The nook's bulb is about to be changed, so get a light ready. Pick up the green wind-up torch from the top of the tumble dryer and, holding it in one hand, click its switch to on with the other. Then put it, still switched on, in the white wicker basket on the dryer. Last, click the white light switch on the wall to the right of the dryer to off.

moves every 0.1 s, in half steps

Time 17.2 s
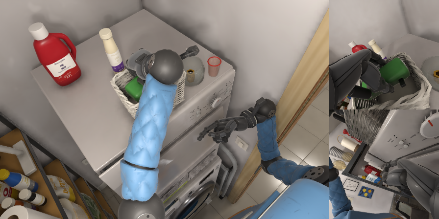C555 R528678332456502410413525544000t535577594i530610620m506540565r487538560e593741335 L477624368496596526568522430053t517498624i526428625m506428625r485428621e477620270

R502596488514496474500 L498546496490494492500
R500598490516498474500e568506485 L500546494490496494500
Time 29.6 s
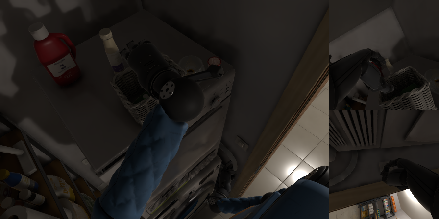C555 R566817354577547543487445583000t535577594i530610621m506540565r487538560e586752298 L482597350483583554553553434068t517496624i527411624m506411624r484411621e466609249

done
